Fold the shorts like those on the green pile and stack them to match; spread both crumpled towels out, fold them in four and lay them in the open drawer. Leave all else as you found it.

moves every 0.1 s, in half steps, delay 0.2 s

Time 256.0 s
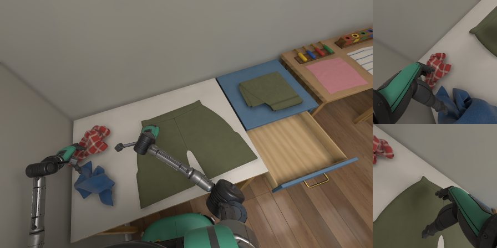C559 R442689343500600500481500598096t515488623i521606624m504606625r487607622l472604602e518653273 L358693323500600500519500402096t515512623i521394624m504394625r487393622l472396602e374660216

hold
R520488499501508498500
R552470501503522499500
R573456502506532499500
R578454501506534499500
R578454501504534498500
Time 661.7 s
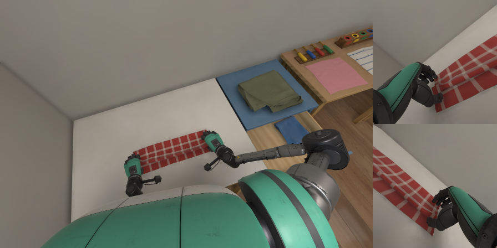C559 R508719354480591536456459580042t515518624i521575625m504575625r487576622l473578609e591630304 L421719325485591538532541415042t515482624i521424625m504425625r487424621l472422609e395661213

hold
hold
R497500505487502494500 L497502508486500496500
R494500513475504486500 L495502518473500490500
R489500517470504483500 L494502524467500488500
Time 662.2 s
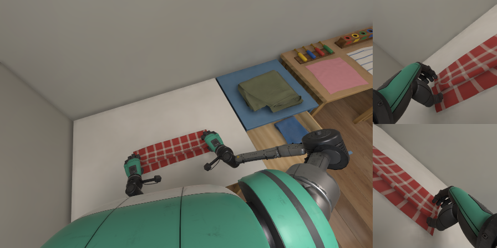C559 R508719354481591536456459580042t515518624i521575625m504575625r487576622l473578609e591629305 L421719325486591538532540414042t515482624i521424625m504425625r487424621l472422609e395661213

R490502515468504484500 L495504523466500487500
R495504511468506484500 L497506515468500486500
R497506505469508485500 L499508509470500487500
R497510505471508486500 L500510507470500487500
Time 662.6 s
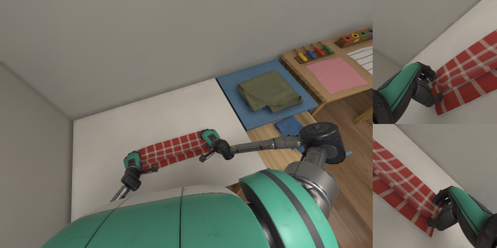C559 R507720356491598517456481588042t515518624i521575625m504575625r487576622l473578609e588626309 L420720328493598517535518408042t515482624i521424625m504425625r487424621l472422609e393661222

R498510503474506485500 L500510507472500489500
R502506494482504491500e481486518 L503506495481500492500
R507502483 L505502482
R509498475 L508500474e488494485
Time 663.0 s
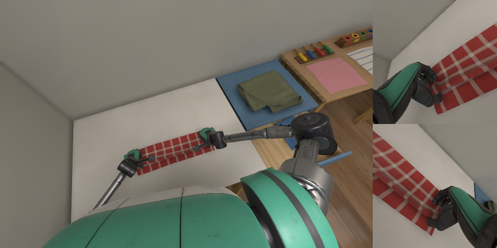C559 R506722356502600495459505591042t515518624i521575625m504575625r487576622l473578609e582623315 L421722329502600495535495407042t515482624i521424625m504425625r487424621l472422609e393660231

R510498473 L509498472
R509498475 L510498473
R509500479 L508500474
R507500478 L506500476
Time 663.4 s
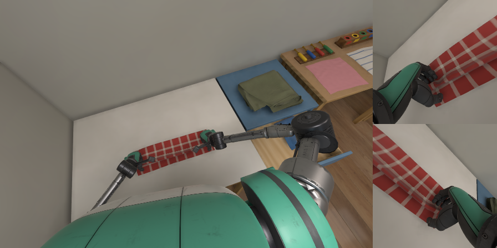C559 R508722352503600492460509591042t515518624i521575625m504575625r487576622l473578609e583622315 L422723325503600492535491407042t515482624i521424625m504425625r487424621l472422609e391659229

R507500478 L507500478
R507500486 L504500486
hold
hold
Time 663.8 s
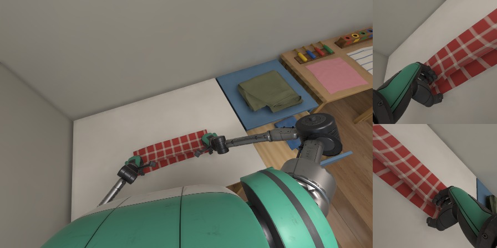C559 R510722347503600492460508591042t515518624i521575625m504575625r487576622l473578609e586622313 L423723319503600492535491407042t515482624i521424625m504425625r487424621l472422609e390659225

hold
L500500500
hold
R501498496 L501500496
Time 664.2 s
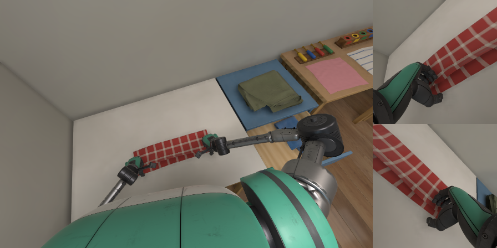C559 R510722346503600492460508591042t515518624i521575625m504575625r487576622l473578609e586622313 L424723319503600492535491407042t515482624i521424625m504425625r487424621l472422609e390659225

R505498489 L504500486
R508500481 L507500478
R510500478 L506498476
R510500478 L506498476
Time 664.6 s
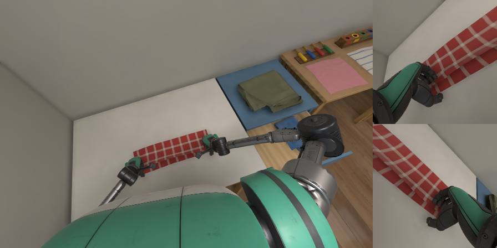C559 R510722345503600492460508591042t515518624i521575625m504575625r487576622l473578609e587622312 L424723317503600492535491407042t515482624i521424625m504425625r487424621l472422609e390658224

R509500479 L506500476
R509500479 L506500476
R509500479 L506500476
R510500478e508494496 L506500476
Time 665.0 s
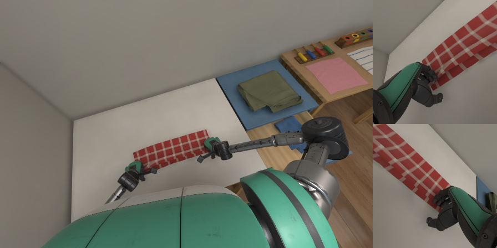C559 R512722341503600492460508591042t515518624i521575625m504575625r487576622l473578609e589622310 L425723312503600492535491407042t515482624i521424625m504425625r487424621l472422609e389658220

R510502478 L506502476
R507500483 L506500480
R504500491
hold
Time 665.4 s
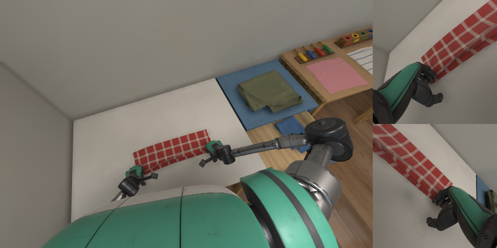C559 R514722336503600492460508591042t515518624i521575625m504575625r487576622l473578609e591622309 L427723307503600492535491407042t515482624i521424625m504425625r487424621l472422609e388657216

L500500500
hold
hold
R498494499500498500500 L498492499
R492464497500490500500 L494458491502498501500
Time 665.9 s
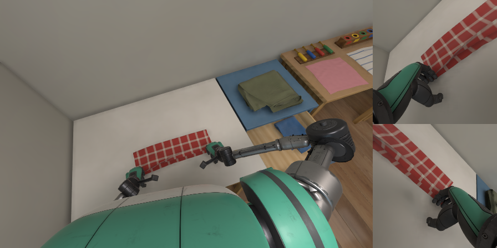C559 R515723335503600492460508591042t515518624i521575625m504575625r487576622l473578609e591622308 L427723306503600492535491407042t515482624i521424625m504425625r487424621l472422609e388656215

R482438495500482500500 L488426485503494502500
R457448493500478500500 L482430488503490502500
R433474489498478499500 L474454492503488502500e480476494
R419488488498480499500 L471466497503488502500
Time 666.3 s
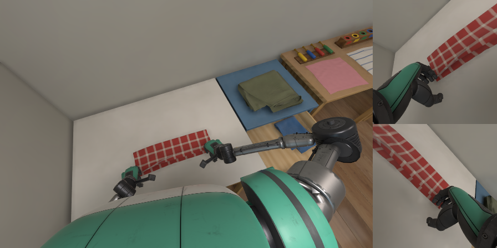C559 R512714334504600493452508587042t515518624i521575625m504575625r487576622l473578609e593618307 L425713304502600494538493408042t515482624i521424625m504425625r487424621l472422609e385653214

R418492489500480500500e441510543 L468466501502490501500
R418492489500480500500e439506541 L469466499502490501500
R419490488500480500500e437506538 L471466497503488502500
R421488486498480499500 L471466497503488502500
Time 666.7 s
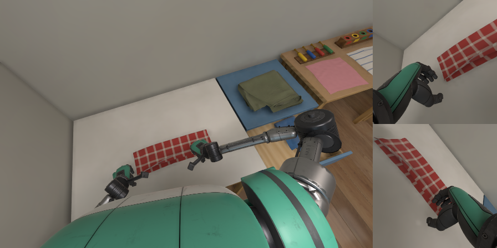C559 R495712332506600493439509579042t515518624i521575625m504575625r487576622l473578609e584620315 L419705303501600496546496411042t515482624i521424625m504425625r487424621l472422609e381649212

R419490488498480499500 L471466497503488502500
R418490489500480500500 L469466499503490502500
R418492489500478500500e431500524 L471468500503490502500
R418500487500478500500e426502521 L476474501502490501500
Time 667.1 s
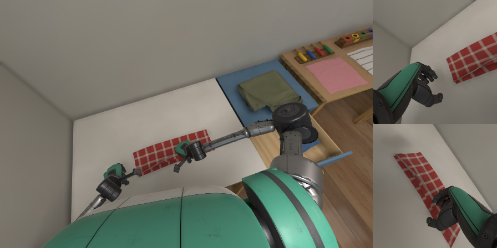C559 R478710330508599493428511569042t515518624i521575625m504575625r487576622l473578609e570621323 L412698303500600499554499416042t515482624i521424625m504425625r487424621l472422609e378644211

R418508487501480503500e424508514 L483484501500490500500
R417514484501480503500 L482486502500490500500
R418516487500480500500 L482488502500490500500
R416516486500480500500 L483488501500490500500
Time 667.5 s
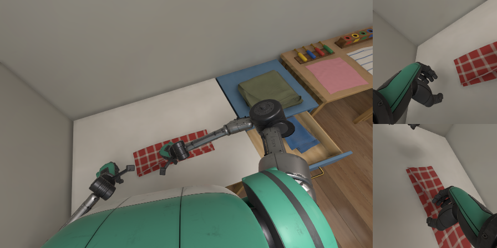C559 R460710327508599494418510557042t515518624i521575625m504575625r487576622l473578609e554622327 L408693303500600500560500420042t515482624i521424625m504425625r487424621l472422609e376642210

R422516487502482501500 L484488502500492500500
R451522491502488501500
R483532496e477514492 L497498501
R501538498
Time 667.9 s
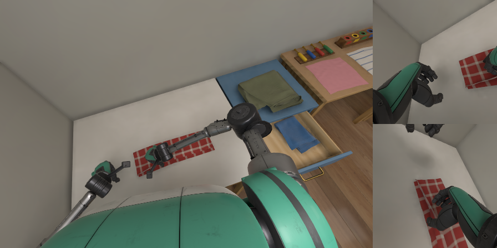C559 R443714324510599495411511545042t515518624i521575625m504575625r487576622l473578609e537625327 L404691304500600500565500424042t515482624i521424625m504425625r487424621l472422609e376641210

R504536501
R502522501
hold
hold
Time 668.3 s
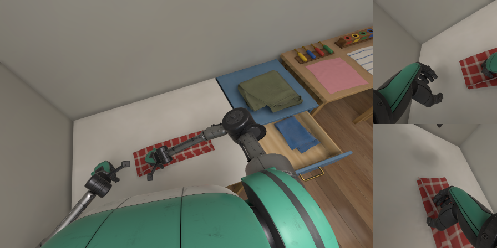C559 R443722324510599495411511544042t515518624i521575625m504575625r487576622l473578609e533629325 L404691304500600500565500424042t515482624i521424625m504425625r487424621l472422609e376640210

hold
R518500498 L502498504
R537500495 L502498508
R545500494 L502500508
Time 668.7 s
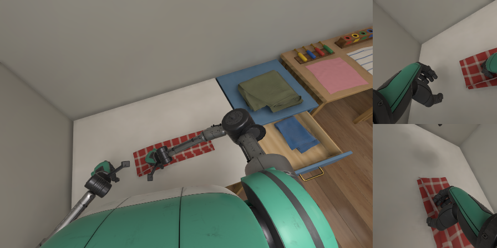C559 R442722324509599496411510544042t515518624i521575625m504575625r487576622l473578609e533630325 L404691304500600500565500424042t515482624i521424625m504425625r487424621l472422609e376640210

R545500494 L503500509
R548500503e542490506 L505500511
R552500512e544484505 L505500511
R553500518e546484504 L505500511
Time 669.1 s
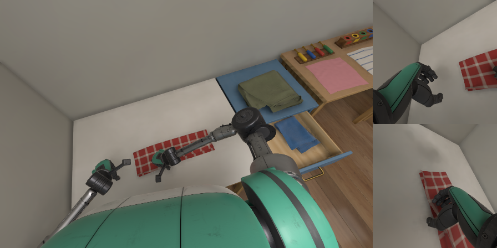C559 R452722323509599496411510544042t515518624i521575625m504575625r487576622l473578609e542630326 L404690306500600500565500424042t515482624i521424625m504425625r487424621l472422609e377642212

R553498518 L506498513
R554500516497500501500 L507500512
R554500516 L507498512
R554500519 L507498512
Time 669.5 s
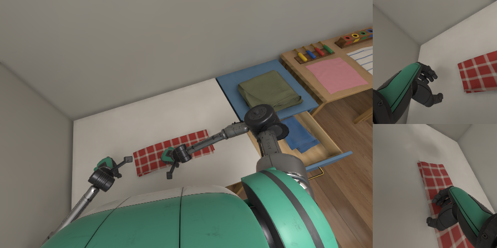C559 R463722327509600496411510544042t515518624i521575625m504575625r487576622l473578609e551627326 L406691308500600500565500424042t515482624i521424625m504425625r487424621l472422609e378645214

R553500518 L507500512
R553500518 L507500512
R554500516e538480494 L507500512
R554500516e536480493 L507498512
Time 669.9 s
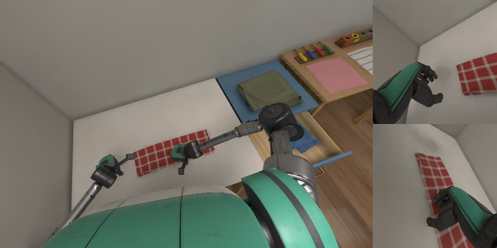C559 R475722330509599495411510544042t515518624i521575625m504575625r487576622l473578609e562624325 L407691311500600500565500424042t515482624i521424625m504425625r487424621l472422609e380647217

R553500518e537482491 L507498512500498500500
R556500517e535484490 L506500509
R556500517e537482488 L506500509
R556500517e535482487 L508500510
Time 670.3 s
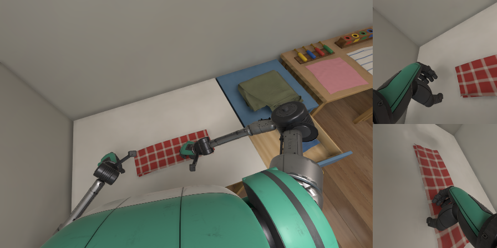C559 R486722334509600495411510544042t515518624i521575625m504575625r487576622l473578609e570620323 L409690313500600500565500424042t515482624i521424625m504425625r487424621l472422609e381649220

R556500517 L506500509
R556500517e538488482 L506500509
R554500516e543496475 L508500510
R554500516e541496474 L508500510
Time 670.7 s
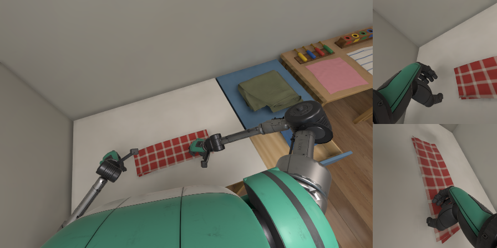C559 R498722338509600495411510544042t515518624i521575625m504575625r487576622l473578609e578616320 L410691315500600500565500424042t515482624i521424625m504425625r487424621l472422609e383651222

R554498519e534492477 L506498509
R556500517e533494476 L506500509
R556500517e535496473 L506498509
R557500511e533498471 L503498507
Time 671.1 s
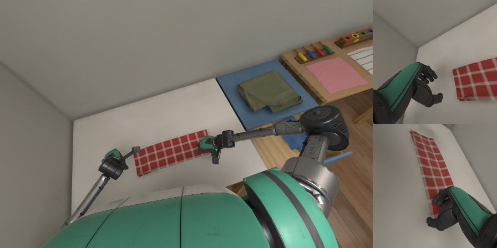C559 R510722341509599495411510544042t515518624i521575625m504575625r487576622l473578609e586615315 L412691317500600500565500424042t515482624i521424625m504425625r487424621l472422609e384653224

R559498508e535496468
R561496506e534494467
R554498505e530494469
R533498505
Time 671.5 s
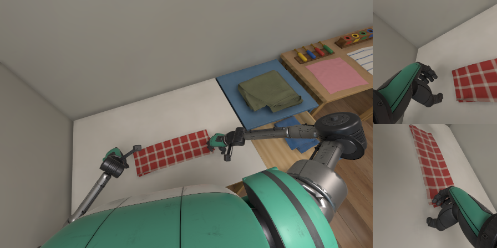C559 R523722343509599495411510544042t515518624i521575625m504575625r487576622l473578609e594614308 L412690319500600500565500424042t515482624i521424625m504425625r487424621l472422609e385654226

hold
hold
R500500500
hold
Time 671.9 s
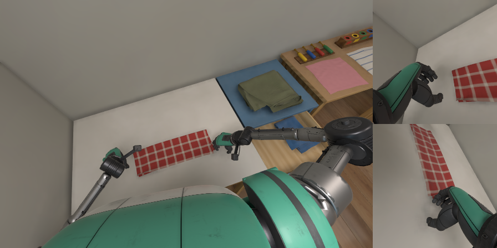C559 R529722344509599495411510544042t515518624i521575625m504575625r487576622l473578609e598613304 L412690318500600500565500424042t515482624i521424625m504425625r487424621l472422609e385653226

hold
R489480502502494501500t500498500i500503500m500502500r500503500l500502500
R478460505502488504500
R473452509502484504500i500502500l500502500
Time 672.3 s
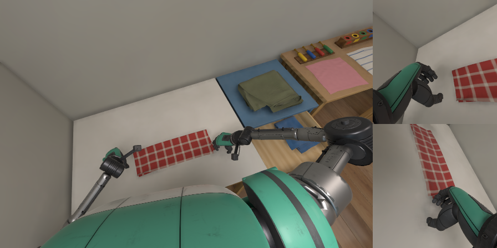C559 R529721344509599495411510544042t515518624i521575625m504576625r487576622l473578609e598613304 L412690318500600500565500424042t515482624i521424625m504425625r487424621l472422609e385653226

R470456506502482504500
R451470506501480503500
R431488503499476504500
R422496502499474504500
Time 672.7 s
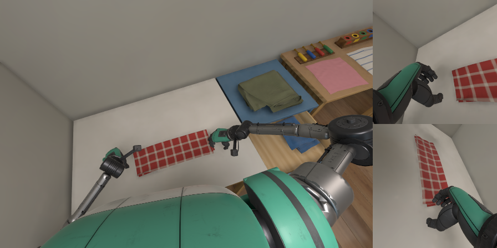C559 R522712346506600498406507532046t515516624i521578625m504577625r487578622l473580609e598611304 L412690318500600500565500424042t515482624i521424625m504425625r487424621l472422609e385653226

R421498501499474504500e449510545
R421498501499474504500
R421496501502474504500
R421496501502474504500
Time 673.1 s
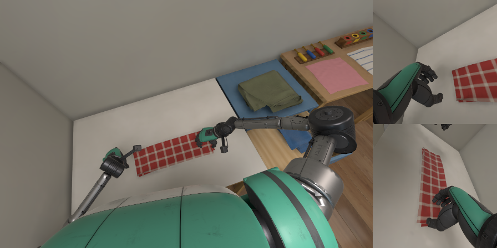C559 R506711346504600498401504514046t515516624i521578625m504577625r487579622l473580609e589613313 L412691319500600500565500424042t515482624i521424625m504425625r487424621l472422609e385653226

R423498500499474504500
R422496502499474504500
R423498500499476504500e439520524
R432506498501480503500e439520520
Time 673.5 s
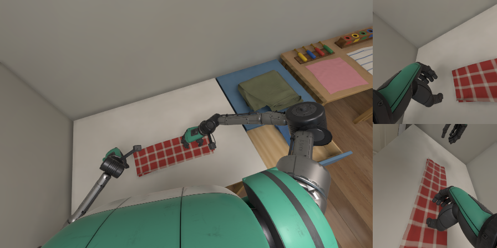C559 R489710346501600499400501494046t515516624i521578625m504577625r487579622l473580609e578617320 L412690318500600500565500424042t515482624i521424625m504425625r487424621l472422609e385654226

R442516498501482503500e446524513
R446520498501484503500
R447522496501486503500
R446518498501486503500
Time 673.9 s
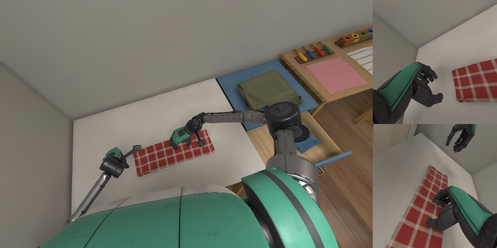C559 R474712346499600499402499479046t515516624i521578625m504577625r487579622l473580609e565622324 L412690318500600500565500424042t515482624i521424625m504425625r487424621l472422609e385653226

R449520498501486503500
R468522498501490503500
R488522500
R500520500
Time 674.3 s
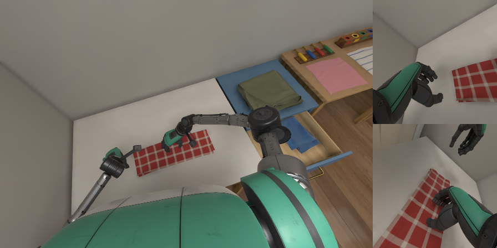C559 R463717346498600499405497469046t515516624i521578625m504577625r487579622l473580609e553629325 L412690318500600500565500424042t515482624i521424625m504425625r487424621l472422609e385653226

R503520499
R501522498
R500520500
R500512500
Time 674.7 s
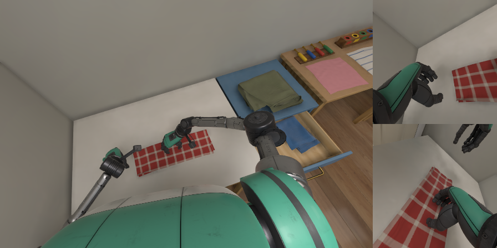C559 R463722346497600499405497468046t515516624i521578625m504577625r487579622l473580609e550632324 L412690318500600500565500424042t515482624i521424625m504425625r487424621l472422609e385653226

hold
hold
R500504500t500503500i500497500m500497500r500497500l500498500
Rt500505500i500495500m500495500r500494500l500496500
R500504500i500495500m500495500l500496500
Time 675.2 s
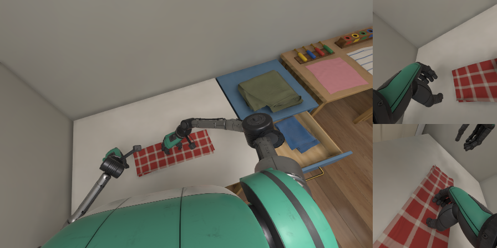C559 R463724346497600499405497468046t515516624i521577625m504577625r487578622l473580609e549634323 L412690318500600500565500424042t515482624i521424625m504425625r487424621l472422609e385653226

Ri500495500m500495500r500494500l500496500
Rt500505500i500495500m500495500r500494500l500496500
Ri500495500m500495500r500494500l500495500
Rt499505500i500495500m500495500r500494500l500495500
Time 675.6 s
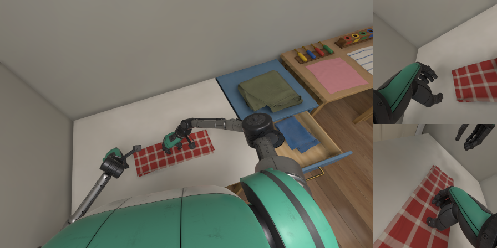C559 R463724346498600499405498468038t516518624i521571625m504571625r487571622l472575609e549634323 L412690318500600500565500424042t515482624i521424625m504425625r487424621l472422609e385653226

Rt499506500i500495500m500495500r500494500l500495500 L500500500
Ri500494500m500495500r500494500l500495500
Rt500507500i500494500m500495500r500494500l500495500
Rt500507500i500494500m500494500r500494500l500495500
